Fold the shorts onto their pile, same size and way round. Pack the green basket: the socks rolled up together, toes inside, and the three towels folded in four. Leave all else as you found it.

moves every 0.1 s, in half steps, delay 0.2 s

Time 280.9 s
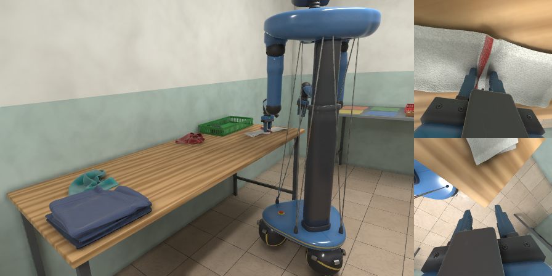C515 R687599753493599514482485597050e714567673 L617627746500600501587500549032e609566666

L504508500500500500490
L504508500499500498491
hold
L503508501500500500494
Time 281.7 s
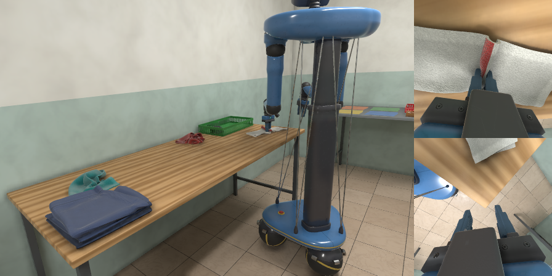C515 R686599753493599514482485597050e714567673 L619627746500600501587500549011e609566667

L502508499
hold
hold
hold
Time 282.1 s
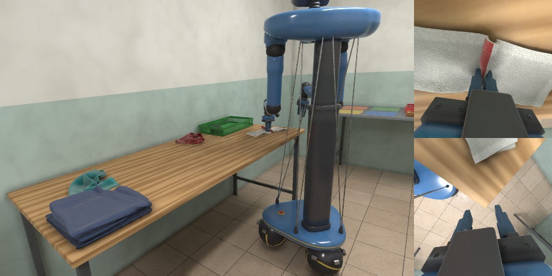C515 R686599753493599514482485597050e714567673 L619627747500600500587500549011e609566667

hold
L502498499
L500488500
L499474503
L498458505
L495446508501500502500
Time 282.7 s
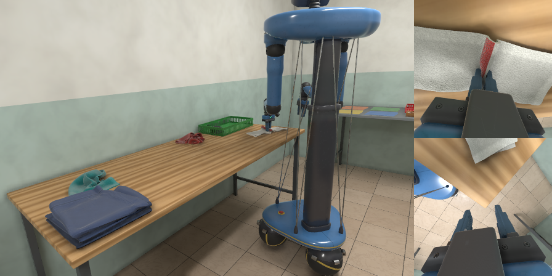C515 R687599753493599514482485597050e714567673 L619625747500600500587500549010e609566667

L493440511
L492438518503500503500
L488440524508498505500
L484444527509496507500
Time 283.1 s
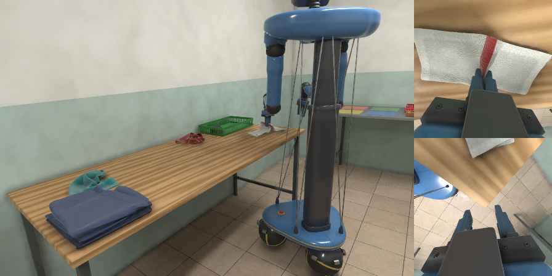C515 R687599753493599514482485597050e714567673 L618613749499600501587500549010e609566670

L486446531509496507500
L483448534508496505500
L481452535508494504500
L480452539507494502500
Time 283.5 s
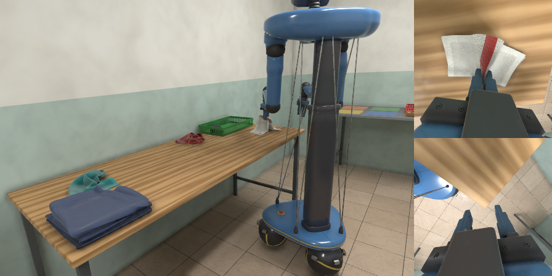C515 R686599753493599514482485597050e714567673 L615602754495600507586501551010e610565674

L479454542509494501500
L480456544510492498500
L480456544510490498500
L478458544507490497500
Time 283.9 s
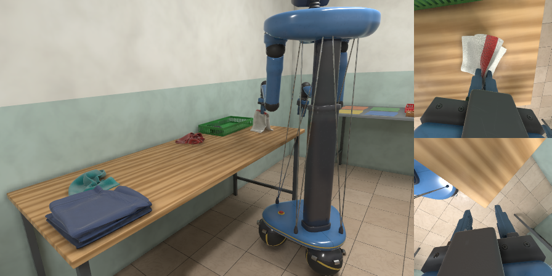C515 R686599753493599514482485597050e714567673 L611591763493599513584499554010e609563681

L478458544507492495500
L478458544507490495500
L480458544509490495500
L478460544509490495500
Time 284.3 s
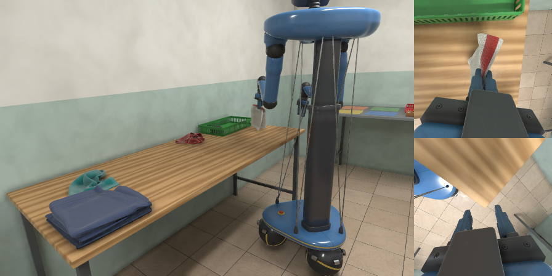C515 R687599753493599514482485597050e714567673 L605581774495598519580493560010e608559693

L477462547509490495500
L477466547506490493500
L478468549506490493500
L476470550504490494500
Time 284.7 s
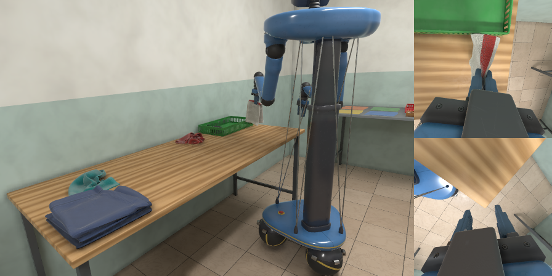C515 R687599753493599514482485597050e714567673 L600572784497597524575486565010e605554702

L476472550504492492500
L480476544504494492500
L483482534502494495500
L488488526503496497500
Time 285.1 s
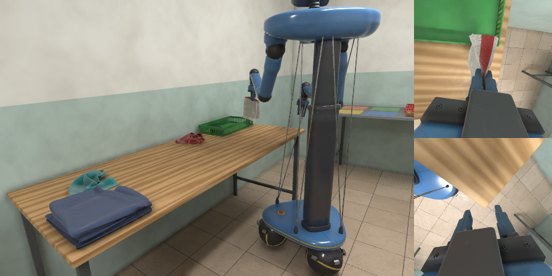C515 R687599753493599514482485597050e714567673 L595566795501596526570481569010e601548711

L491492516
L496496506502498499500
L500498500
hold
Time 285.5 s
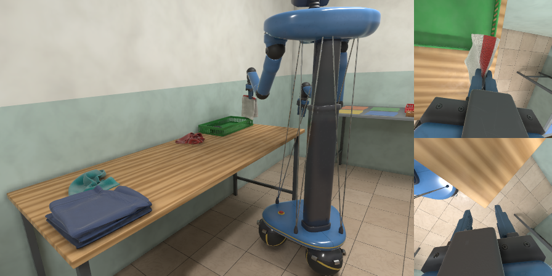C515 R686599753493599514482485597050e714567673 L593564800502596528568478570010e600545714

hold
hold
hold
hold
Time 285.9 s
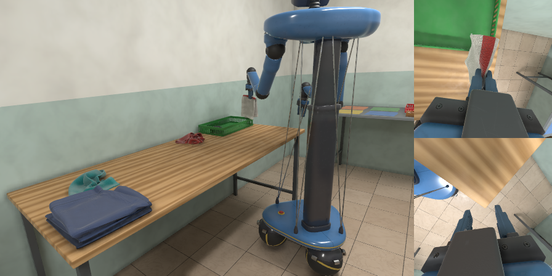C515 R686599753493599514482485597050e714567673 L593564800502596528567478571010e600545714

hold
L500498500499500498500
hold
hold
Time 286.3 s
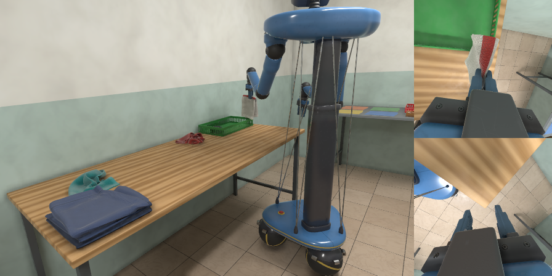C515 R686599753493599514482485597050e714567673 L593564800502596528567478571010e600545714

hold
hold
hold
hold
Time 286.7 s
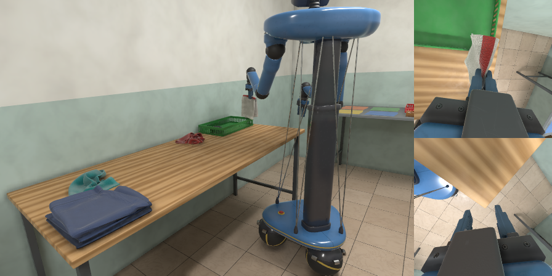C515 R686599753493599514482485597050e714567673 L593564800502596527567478571010e600545714

hold
L495500504500498500500
L491498510
L485496518499496498500
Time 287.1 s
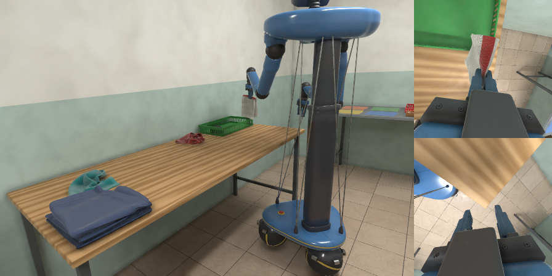C515 R687599753493599514482485597050e714567673 L592564801502596527567478571010e600545714

L481496524499496498500
L476498528497496499500
L473498529497496497500
L473498529499496496500
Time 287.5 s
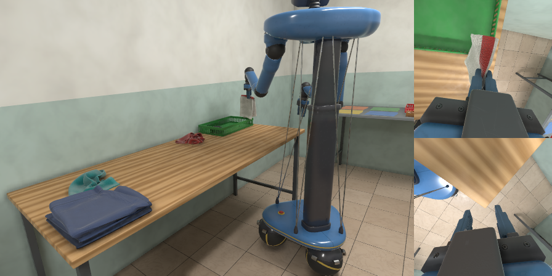C515 R686599753493599514482485597050e714567673 L588563806502597526565479573010e598540719

L474498529499496498500
L474498529
L473500529499498498500
L471506530
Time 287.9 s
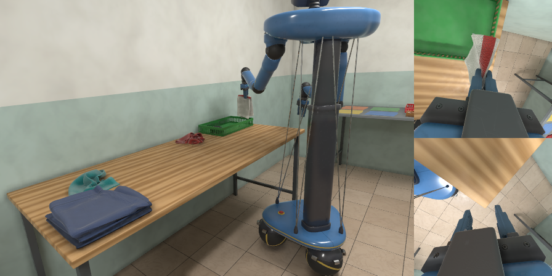C515 R686599753493599514482485597050e714567673 L582563812504597524564479574010e594534724

L469512531
L472518528499500498500
L476522522
L488528515501500497500
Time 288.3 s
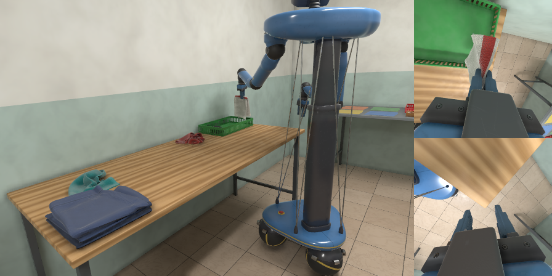C515 R686599753493599514482485597050e714567673 L576566819505597523563479575010e590526729

L498532507503500497500
L501538504506500493500
L503542501509500490500
L499538498512500487500
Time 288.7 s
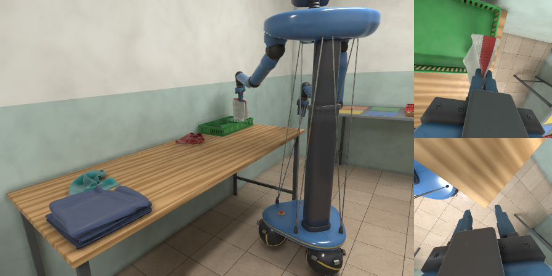C515 R687599753493599514482485597050e714567673 L574574821508597524563476574010e589525730

L493534494514500486500
L489530487514500486500
L484528480512500487500
L483526477508502488500
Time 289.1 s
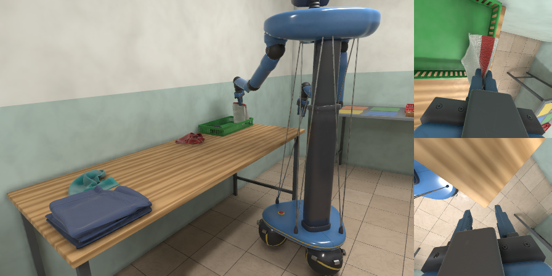C515 R686599753493599514482485597050e714567673 L573582820517593533560464571010e586532724

L483524477
L483518478500500496500
L484514480
L489508487
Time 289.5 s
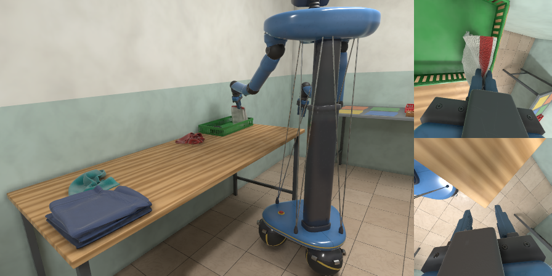C515 R686599753493599514482485597050e714567673 L569587815522591536559458569010e584536719

L492506490
hold
hold
hold
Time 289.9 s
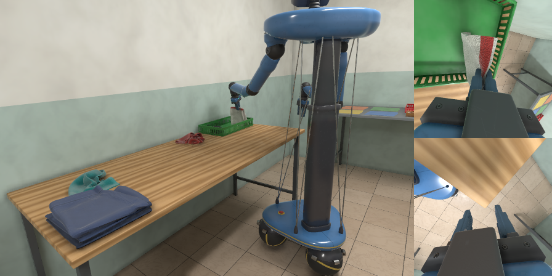C515 R686599753493599514482485597050e714567673 L567589813523591536558458569010e583538717

hold
hold
hold
hold
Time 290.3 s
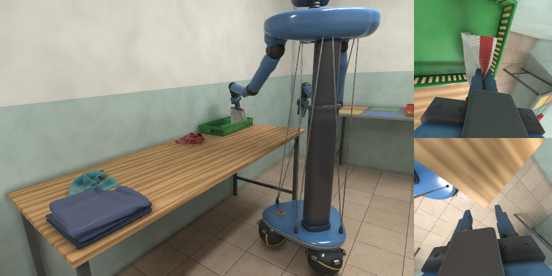C515 R686599753493599514482485597050e714567673 L567589813523591536558458569010e583538717

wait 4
L499502496
L495508491
L489514487501500497500
L486518484503500497500
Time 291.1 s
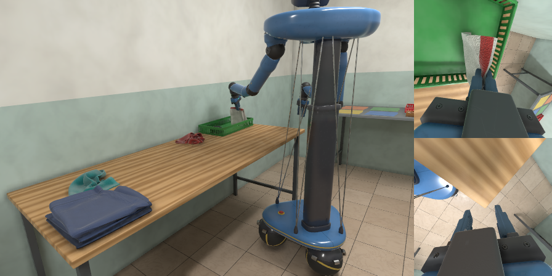C515 R687599753493599514482485597050e714567673 L567589812523591536558458569010e583538717

L483522478
L483524477504500499500
L483526478505500496500
L485528478505500496500
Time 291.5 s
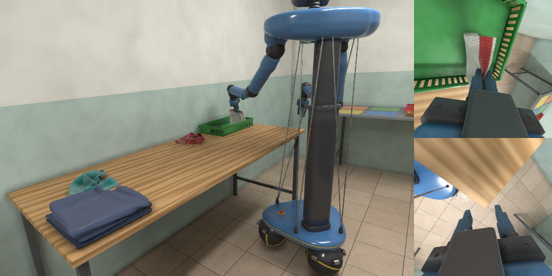C515 R686599753493599514482485597050e714567673 L563595808524590537558456569010e582542713

L483528477505500496500
L483526478504502494500
L483528478504502494500
L483528478504500494500
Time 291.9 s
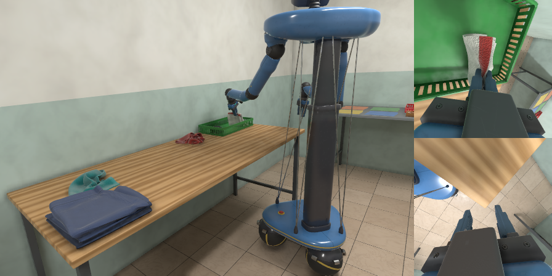C515 R687599753493599514482485597050e714567673 L560600803526588540557452567010e581544709

L484528480504500494500
L484528480506500493500
L486530480507500495500
L486530480507500495500
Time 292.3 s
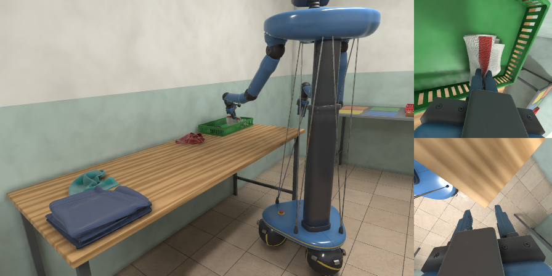C515 R686599753493599514482485597050e714567673 L556607798531585543555447565010e578546705

L485528482507500495500
L487530481508500493500
L487530481510500492500
L487530481510500492500
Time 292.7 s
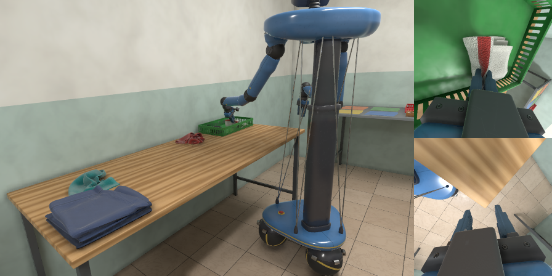C515 R686599753493599514482485597050e714567673 L553613794534582546553443563010e577547703

L491524486510500492500
L492518490510500492500
L495514491
L496508495503500497500
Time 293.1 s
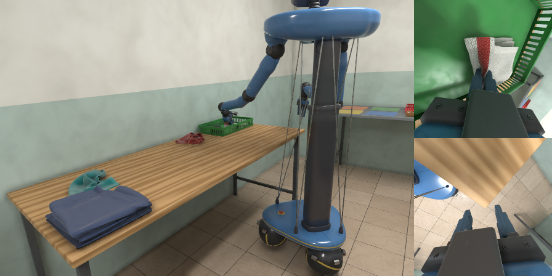C515 R686599753493599514482485597050e714567673 L550620791539576552549435558010e573547701

L499504498
L500500500502500499500
hold
hold
